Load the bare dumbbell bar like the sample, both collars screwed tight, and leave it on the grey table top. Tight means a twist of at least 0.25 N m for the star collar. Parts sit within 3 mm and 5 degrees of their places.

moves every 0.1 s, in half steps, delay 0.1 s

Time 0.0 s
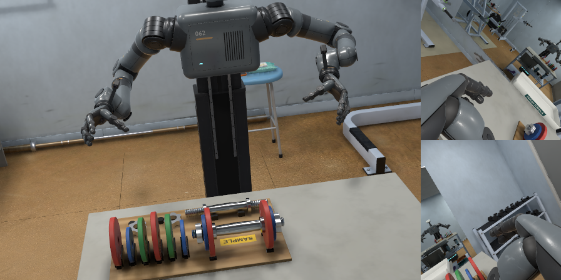C528 R404677614557530423426477436096t517487622i529606624m506607625r482607621e397677754 L573674622434532432425474561096t517513622i529394624m506393625r482393621e610660755

hold
R500494500 L500494500
R500482500e500482500 L500482500e500482500
R500466500e502466501 L500466500e500464500
R500454500e500454500 L500454500e500456500
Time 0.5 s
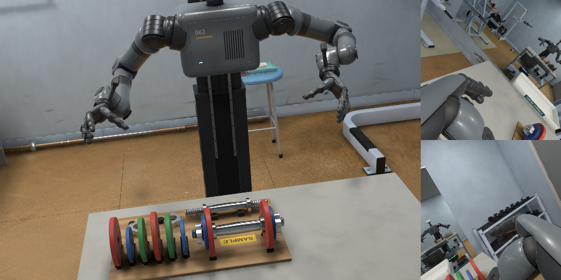C528 R404674613557530423426477436096t517487622i529606624m506607625r482607621e397675754 L573671622434532432425474561096t517513622i529394624m506393625r482393621e610659755

R500446500e493450500 L500446500e501454498
R500448500e496452499 L500448500e501454498
R500454500e500456500 L500454500e500456500
R500460500e502458501 L500460500e499458502
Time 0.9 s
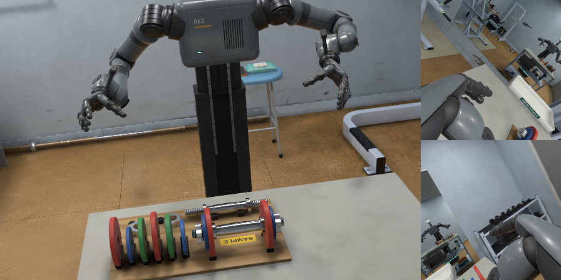C528 R404663613557530423426477436096t517487622i529606624m506607625r482607621e396665754 L573660622434532432425474561096t517513622i529394624m506393625r482393621e610649755

R500462500e503460500 L500462500e499458502
R500470500e509464501 L500470500e499460502
R500484500 L500486500
hold
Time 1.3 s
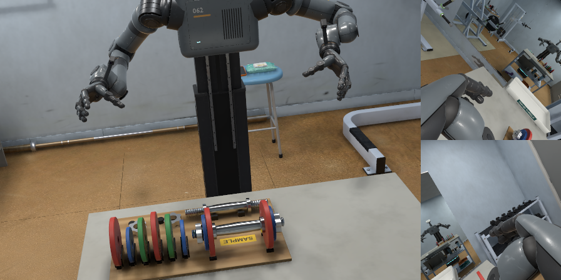C528 R404656614557530423426477436096t517487622i529606624m506607625r482607621e397656754 L573653622434532432425474561096t517513622i529394624m506393625r482393621e610640755

L500500500
hold
hold
B500500501
B500500510
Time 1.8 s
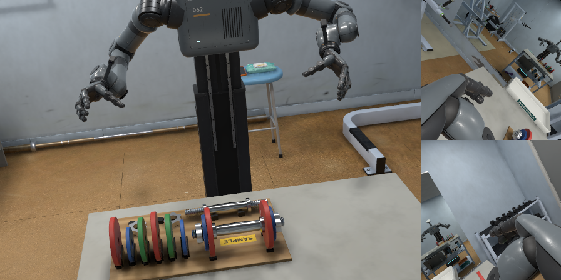C528 R404656613557530423426477436096t517487622i529606623m506607625r482607621e397656754 L573653622434532432425474561096t517513622i529394624m506393625r482393621e610639755

R500500500 B500500527
L502500501 B500500545
R504500498 L503500502 B500500553
B500500548
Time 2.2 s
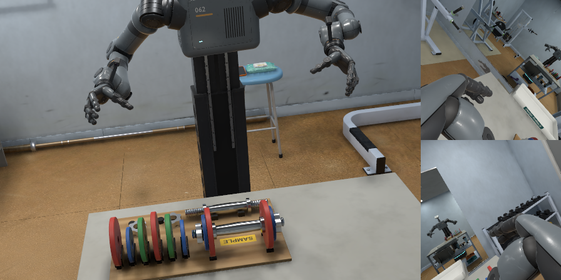C528 R415656606563530429432477430096t517487622i529606623m506607625r482607621e396656748 L582653630440532426420474554096t517513622i529394624m506393625r482393621e608639763

B500500532
R497500500 B502500512
R494500501 L495498497 B510500499
B523500496
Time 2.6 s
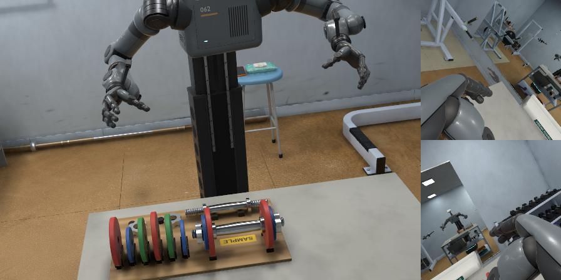C528 R427655600569530434438477425096t517487622i529606623m506607625r482607621e396656737 L591653638447532422416474547096t517513622i529394623m506393625r482393621e605639775

B537500498
B549500500
B557500500
B560500501
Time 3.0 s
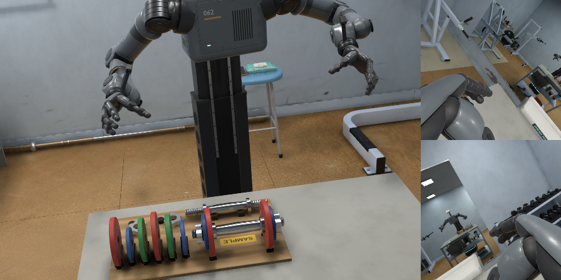C528 R430655584569530434438477425096t517487622i529606623m506607625r482607621e400656724 L595653621446532422416474547096t517513622i529394623m506393625r482393621e609639760

B560500501
B555500501
B547500501
R499498504 B535500501
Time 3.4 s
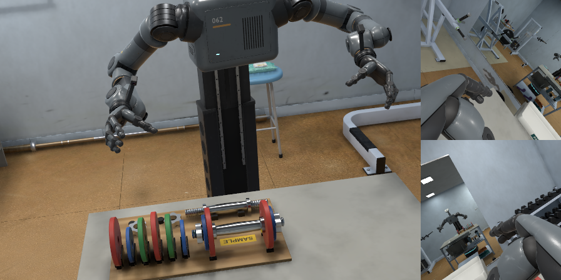C528 R437656559569530434438477425096t517487622i529606623m506607625r482607621e406656700 L602653596446532422416474547096t517513622i529394623m506393625r482393621e616639736

B522500501
B508500498
B501500486
B499500467
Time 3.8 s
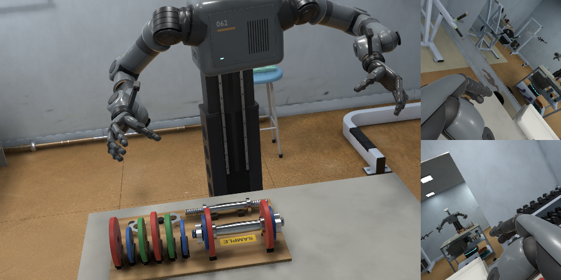C528 R439656551569530434438477425096t517487622i529606623m506607625r482607621e409656690 L604653588446532422416474547096t517513622i529394623m506393625r482393621e619639726

R497500505 B499500451
L499502492 B500500447
R499502494 B501500457
B500500476
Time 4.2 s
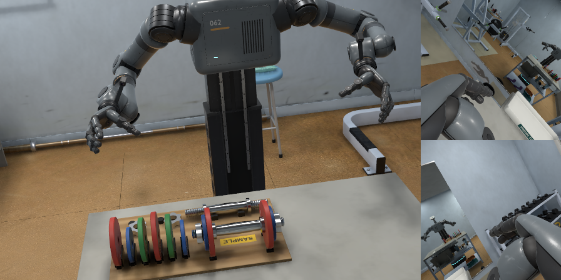C528 R421656563559530425428477434096t517487622i529606623m506607625r482607621e410656702 L589653576436532430423474558096t517513622i529394623m506393625r482393621e622639712

L502500504
R503496502 L504498508
hold
hold
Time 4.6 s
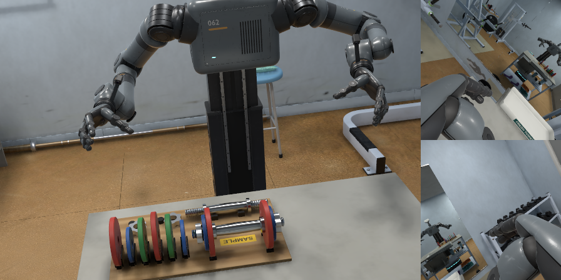C528 R418655565557530424427477436096t517487622i529606623m506607625r482607621e411656706 L587653575434532432424474560096t517513622i529394623m506393625r482393621e623639707

hold
hold
R500500503
hold
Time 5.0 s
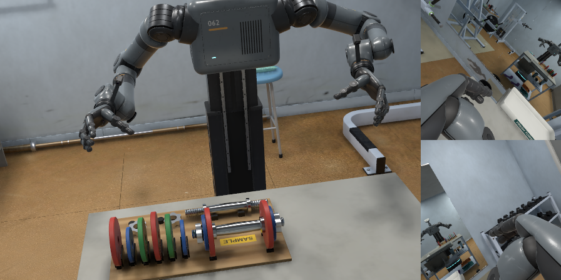C528 R418656564557530424427477436096t517487622i529606623m506607625r482607621e411656705 L587653575435532431424474560096t517513622i529394623m506393625r482393621e623639708

hold
hold
Rm500498500
Rm500481499r501490501
